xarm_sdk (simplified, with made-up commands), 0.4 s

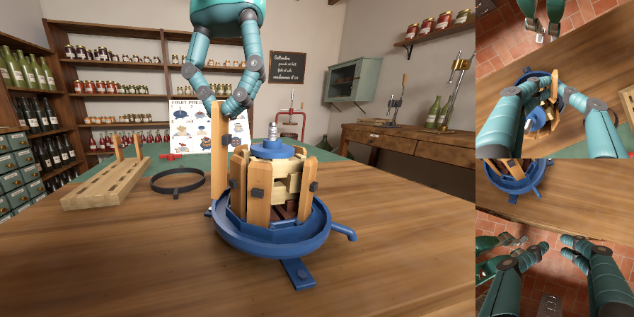R 440 -217 203, 21 34 -92, 82 -58 -3, 17, tips 0 -18 146, 12 17 147, -12 17 147. L 391 149 241, -21 -2 -98, -13 99 1, 5, tips 0 10 145, 12 -12 146, -12 -11 146. Base. Head 24 17. Camera 193 38 242, 87 39 -30, 41 -91 0
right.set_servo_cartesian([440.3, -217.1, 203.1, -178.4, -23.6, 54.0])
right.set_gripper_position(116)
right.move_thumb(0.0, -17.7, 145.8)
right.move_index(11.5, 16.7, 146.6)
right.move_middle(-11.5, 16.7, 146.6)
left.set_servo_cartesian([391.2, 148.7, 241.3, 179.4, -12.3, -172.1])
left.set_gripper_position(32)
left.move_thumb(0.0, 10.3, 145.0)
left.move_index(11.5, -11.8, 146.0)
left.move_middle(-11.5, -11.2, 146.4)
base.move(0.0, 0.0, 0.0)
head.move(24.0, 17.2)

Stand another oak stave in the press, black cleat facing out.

right.set_servo_cartesian([440.2, -217.2, 203.0, -178.4, -23.7, 54.0])
right.set_gripper_position(118)
right.move_thumb(0.0, -17.1, 145.7)
right.move_index(11.5, 16.8, 146.6)
right.move_middle(-11.5, 16.3, 146.6)
left.set_servo_cartesian([415.9, 28.4, 229.6, 180.1, -12.3, -175.6])
left.set_gripper_position(0)
left.move_thumb(0.0, -3.8, 138.3)
left.move_index(11.5, -1.0, 141.4)
left.move_middle(-11.5, 0.1, 142.0)
base.move(-0.1, 0.1, 0.0)
head.move(23.9, 17.2)
